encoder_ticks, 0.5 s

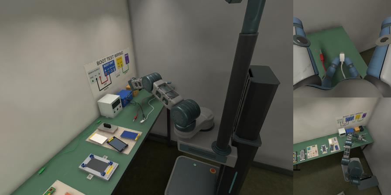R joints -66 90 60 61 66 27 170, 457 -308 58, -27 -77 -58, -53 62 -58, 131, tips 0 -126 136, 126 0 136, 0 24 158, -23 0 159. Torso joints 539. Base. Camera 6 752 635, 42 -76 -49, -89 -44 -9
1300,3076,2730,2739,2803,2359,3980,131,0,-126,136,126,0,136,0,24,158,-23,0,159,539,0,0,2048

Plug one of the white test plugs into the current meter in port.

1226,3137,2699,2778,2736,2313,3961,128,0,-126,136,126,0,136,0,22,157,-20,0,158,539,0,0,2048
